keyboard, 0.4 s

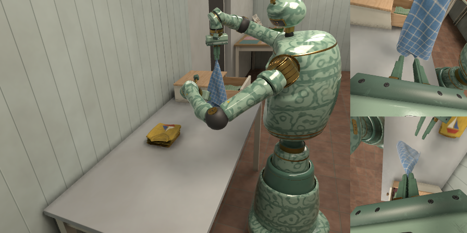R 195 350 1428, -1 100 7, -100 -1 -4, 3. L 122 552 1348, 46 53 71, 83 1 -55, 23. Base. Camera 1558, -4 43 90, 100 9 0

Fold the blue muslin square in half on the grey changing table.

R> d9 q6 z2 L> d4 f1 w7 e1
